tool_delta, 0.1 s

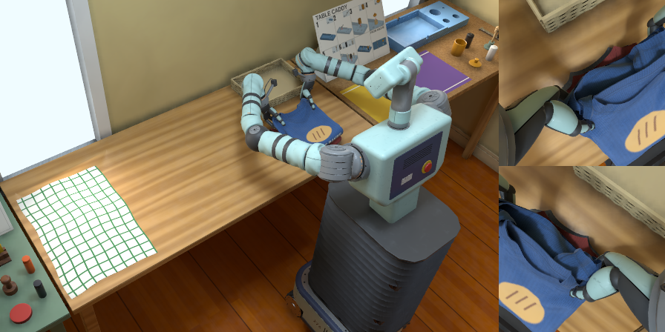R 332 1416 1645, 36 34 -87, -23 93 28, 3, tips 11 27 106, 19 42 105, 5 43 106. L 206 1416 1539, 78 34 -52, 22 -93 -28, 4, tips 14 -27 105, 20 -44 106, 4 -44 106. Base. Camera 1491, 4 73 68, 100 -6 0

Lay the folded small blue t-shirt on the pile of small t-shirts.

R500498499500500500532t502485499i500525501m499520500 L500502500500500500531t499515499i498479500m500481500 B500500500
